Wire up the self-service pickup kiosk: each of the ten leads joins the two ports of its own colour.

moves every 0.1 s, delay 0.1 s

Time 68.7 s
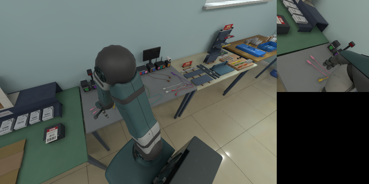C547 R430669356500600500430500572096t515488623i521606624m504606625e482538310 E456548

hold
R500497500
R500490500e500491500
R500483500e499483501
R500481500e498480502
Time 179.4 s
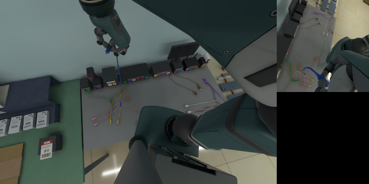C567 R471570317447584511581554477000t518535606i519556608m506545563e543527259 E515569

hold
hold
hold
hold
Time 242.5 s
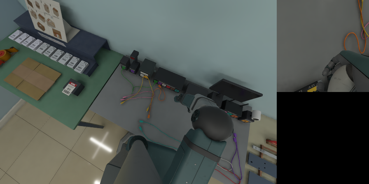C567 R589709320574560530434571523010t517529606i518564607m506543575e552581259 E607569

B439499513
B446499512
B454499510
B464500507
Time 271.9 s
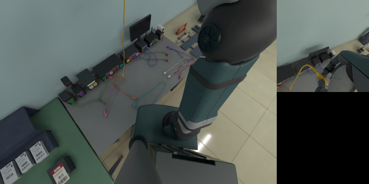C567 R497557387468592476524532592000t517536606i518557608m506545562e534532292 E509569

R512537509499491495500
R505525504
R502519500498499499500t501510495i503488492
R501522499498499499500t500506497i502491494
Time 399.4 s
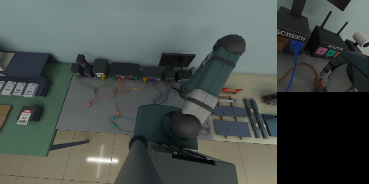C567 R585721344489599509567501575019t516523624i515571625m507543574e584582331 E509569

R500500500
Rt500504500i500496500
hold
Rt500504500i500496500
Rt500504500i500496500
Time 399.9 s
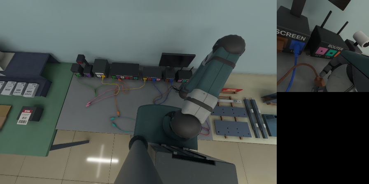C567 R585721344489599509567500574014t516526624i516568625m507543574e584583331 E509569

Ri500496500
Rt500504500i500496500
Rt499503500i500496500
Rt499504500i500496500
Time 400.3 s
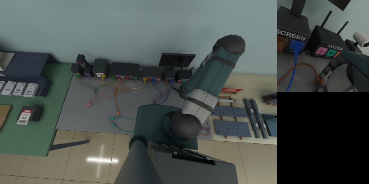C567 R585721344489599509567500574008t516531624i516563625m507543574e584583331 E509569

Rt499504500i500496500
Rt500504500i500496500
Rt500504500i500495500
Rt500499500i500498500
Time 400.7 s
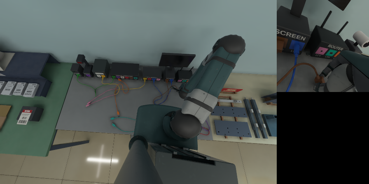C567 R585721344489599509567500574002t515534624i516559626m507543574e584583331 E509569

Rt501504498i501495498m500500499
Rt501510497i502491497m500500497
Rt501514496i502489496
Rt501513496m500500497
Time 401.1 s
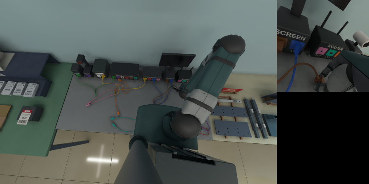C567 R585721344489599509567500574000t515535624i516557625m507543573e584583331 E509569

Rt501513496i501488496m500500497
Rm500500497
Rm500500497
Ri502488495m500500497
hold
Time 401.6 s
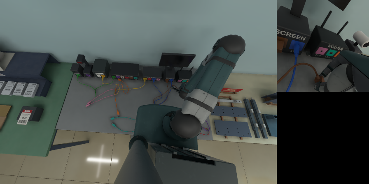C567 R585721344489599509567500574000t515536624i516557625m507543569e584583331 E509569

R500498500t502514495i503486494m500500497
R500493500t502515495m500500497
R497487501499498499500i502486495
R493483504499494498500m500501498
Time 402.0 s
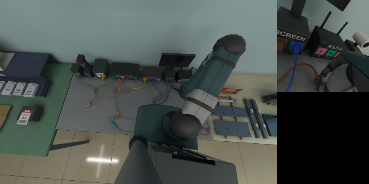C567 R585720344489599509567500574000t515536624i517557625m507544565e584582331 E509569

R484480508497488496500
R475478513495481495500
R468478516494477493500
R465479518495475493500
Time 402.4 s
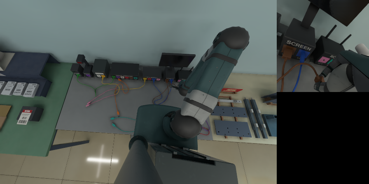C567 R580712347493600503554501584000t515536624i516557625m507545563e576572330 E509569

R463480518495474492500
R462480518495473492500
R468484515496478493500
R481490509498487496500
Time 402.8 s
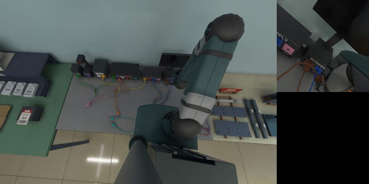C567 R566704354505600495520503598000t515536624i516557625m507545563e562562329 E509569

R488494506499492498500
R487494506499492498500
R479491509498486496500
R470487511497479493500
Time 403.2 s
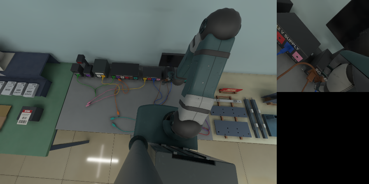C567 R560700357511599494504505600000t515536624i516557625m507545563e555558327 E509569

R464486511497475492500
R462486510497473491500
R462487509497473491500
R462489507498473491500
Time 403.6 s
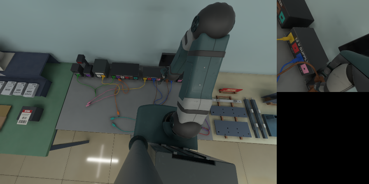C567 R549695361522597495477510597000t515536624i516557625m507545563e546553324 E509569

R463491504498473491500
R463492502499473491500
R463493500499473491500
R464494499499473491500
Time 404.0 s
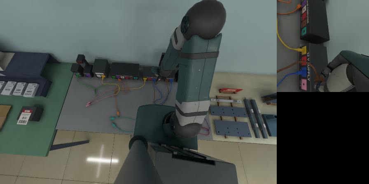C567 R534690364538592506440520578000t515536624i516557625m507545563e536549320 E509569

R465496497499473491500
R465497495500473491500
R467499494500475492500
R471499494500478493500
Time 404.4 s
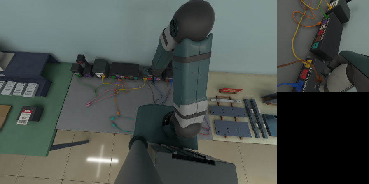C567 R522688364545587519421529554000t515536624i516557625m507545563e528548317 E509569

R479500495500484495500
R489500497500492498500
R491501496500493498500
R483501494501486496500
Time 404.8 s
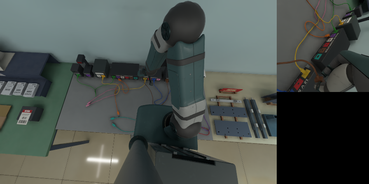C567 R512688362546583532412537530000t515536624i516557625m507545563e523548316 E509569

R475501490501478493500
R470502488501474492500
R470503486501473492500
R470503485502473492500
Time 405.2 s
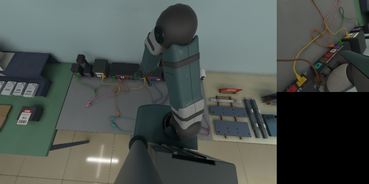C567 R505688360543579543410543511000t515536624i516557625m507545563e517548314 E509569

R471504484502473492500
R472505482502473492500
R473506480502473492500
R473507478503472493500
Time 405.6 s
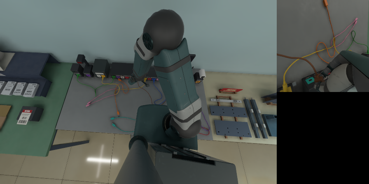C567 R491690354531572562420555475000t515536624i516557625m507545563e510550311 E509569

R474508476503472493500
R475509474503472493500
R477510473503473493500
R478511472503473494500
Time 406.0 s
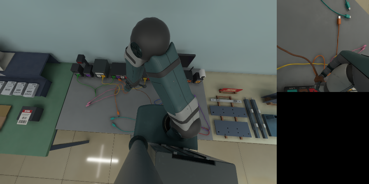C567 R480693345511567573442564450000t515536624i516557625m507545563e502552308 E509569

R483509477502479496500
R491505487501489498500
R495503491501493499500
R492505487501490498500
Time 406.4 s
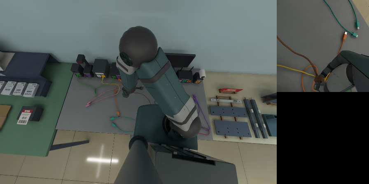C567 R473696337494564576463570439000t515536624i516557625m507545563e496555305 E509569

R486508480502483496500
R481511474503477495500
R478514470503474495500
R475516469503473496500
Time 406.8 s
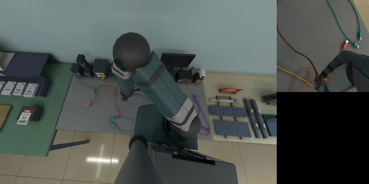C567 R467699330480563575480573434000t515536624i516557625m507545563e490557302 E509569

R471518469503474496500
R466519469503475497500
R463519473502480498500
R463519479501487499500
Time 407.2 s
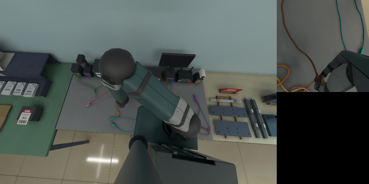C567 R455706318457561567509576436000t515536624i516557625m507545563e480564295 E509569

R468516485500492500500
R474513488500495500500
R482508491500496500500
hold
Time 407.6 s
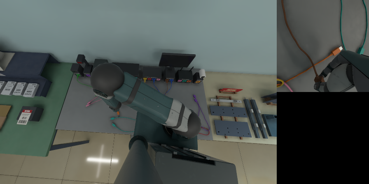C567 R441713311449561561519577439000t515536624i516557625m507545563e473571290 E509569

hold
hold
hold
hold
R496503499
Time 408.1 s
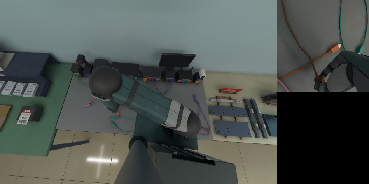C567 R439714310448561560520577439000t515536624i516557625m507545563e472572289 E509569

R493506498500499500500
R491509496
R491509495500498500500
R489509495500498500500
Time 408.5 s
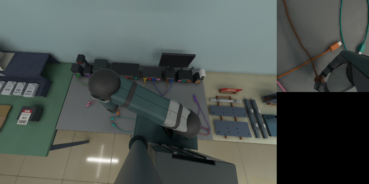C567 R437716309447561559521577439000t515536624i516557625m507545563e470575288 E509569

R489509495500498500500t503514495
R490507496
R492505497500499500500
R495503497500499500500
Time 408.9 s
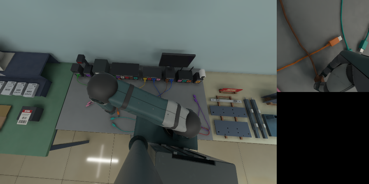C567 R432720307446561558522577440000t516536624i516557625m507545563e468578287 E509569

R496502498
hold
hold
hold
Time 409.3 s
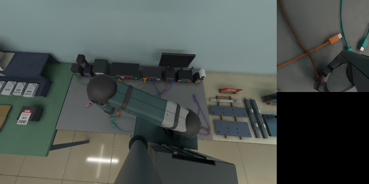C567 R430721307445561557523577440000t516536624i516557625m507545563e467580287 E509569

hold
Rt501511497i502489496
Rt500504499i500496499
R500500500t500499500i500501500
Rt500497500i499503500
Rt500495500i499505500
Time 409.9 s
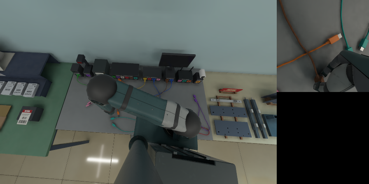C567 R430721307445561557523577440001t516535624i516558626m507545563e467580286 E509569

Rt500487500i500513500m500500502
Rt500490500i500511500m500499507
Rm500499505
Rt499498500i499509501
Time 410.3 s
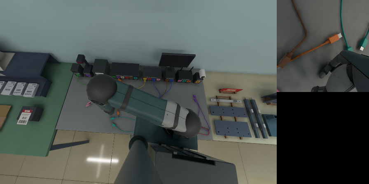C567 R430721307445561557522577440015t516524624i516564625m507544567e467580286 E509569

Ri499510501m499499504
Ri499511501
Ri499512501
Ri498512501m500500502
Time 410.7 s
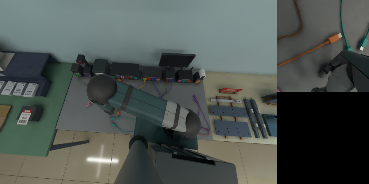C567 R430721307445561557522577440016t515523624i516565624m506542572e467580286 E509569

R502500498i498513502m500501502
R504498496500499500500i498514502
R509491492500498500500i498514502
R514484487500498500500
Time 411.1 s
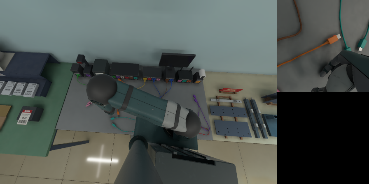C567 R431720306445561557523577440019t515523624i515571625m506543574e467579286 E509569

R516474485500497500500
R514467486i501495500
R510466491500498500500i501491499
R505471496
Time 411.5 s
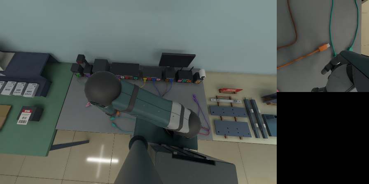C567 R437709300443561555525577441023t515523624i514577626m506543574e471569282 E509569

R501482499i500495499
R500493500i500498500
hold
hold
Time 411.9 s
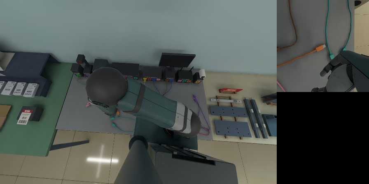C567 R437702299442561555525577441020t515523624i515571625m506543574e476561281 E509569

R502501505498508500500t500505500i500495500
R504501509496515501500
R504501512495519501500t500505500i500494500
R504501513495520502500t500502499i500497499
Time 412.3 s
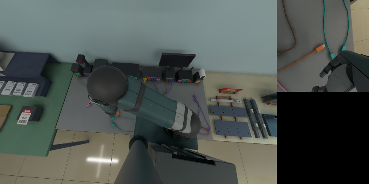C567 R439703302450563560516575436014t515527624i515567626m506543574e476561282 E509569

R505501514494522503500t501506498i501493498m500500499
R506501515494524504500t500502500i500497500m500501500
R506500515494524505500t500505499i500494499m500500499
R506500515495524507500t500509498i501491498m500500497
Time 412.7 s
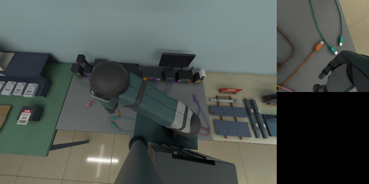C567 R441703308467566568491569428007t516531624i516562625m506544573e477562285 E509569

R506500516495524509500t500498501i500503501m500500501
R506501516495524510500
R506500515496522511500
R505500513497519511500
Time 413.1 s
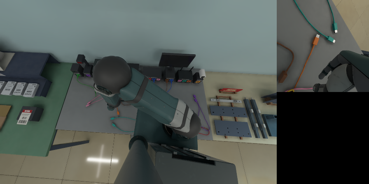C567 R444703314483568571458561432008t515531624i516563625m506544574e478562289 E509569

R504499508498511507500
R502500504499505503500
R502500505499507505500
R503500509498513509500
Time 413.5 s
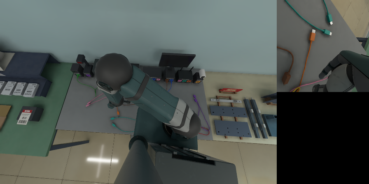C567 R445703317488568572443555438009t515530624i516564626m506544574e479563292 E509569

R506500513497517513500
R507501514496519515500
R507502514496520517500
R507502515497519518500
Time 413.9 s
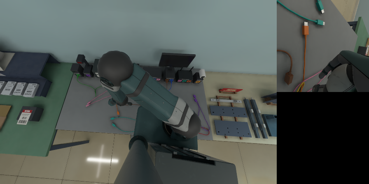C567 R448704322493570571421539453009t515530624i516564626m506544574e479565296 E509569

R508503515497518519500
R507503514498517520500
R507504511498514518500
R506503509499510515500
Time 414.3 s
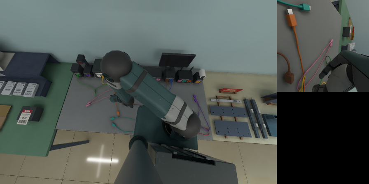C567 R450705328491571570404513475009t515530624i516564626m506544574e479571302 E509569

R503502505500506509500
R502501503500503505500
R503502505500505509500
R506505509499509516500
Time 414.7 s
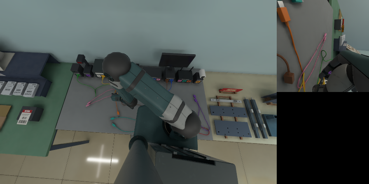C567 R452706330488570570401501483009t515530624i516564626m506544574e478577306 E509569

R507508511499511520500
R507509511499510520500
R505511509500507515500
R504512505500504509500
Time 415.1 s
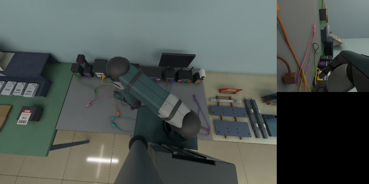C567 R454709334480567571403475498009t515530624i516564626m506544574e476590312 E509569

R502510503500502504500
R501508501
R500505500
hold
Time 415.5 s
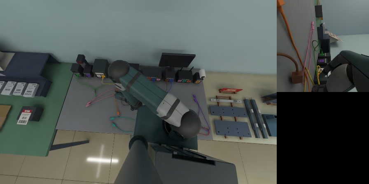C567 R454713335479566572405469500009t515530624i516564626m506544574e476598314 E509569

hold
hold
R503501495
R507502490500499500500
R510503486
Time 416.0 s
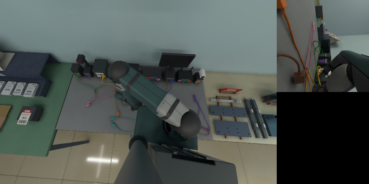C567 R455713334478566572405469500009t515530624i516564626m506544574e476599314 E509569

R510504485500499500500
R509506487500498501500
R508509489
R505511493500499500500
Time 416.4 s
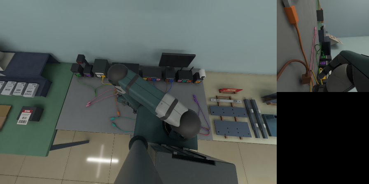C567 R459715328477566571405469498009t515530624i516564626m506544574e474603313 E509569

R503512496
R501511498
R500509499
R498505500
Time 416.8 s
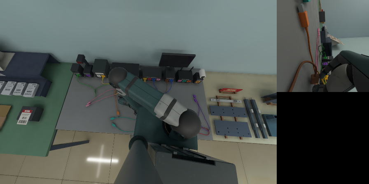C567 R460720327476566571405469497009t515530624i516564626m506544574e473608313 E509569

R498503500
R497501500500499500500
R497501499i499500499
R497501500i499499499
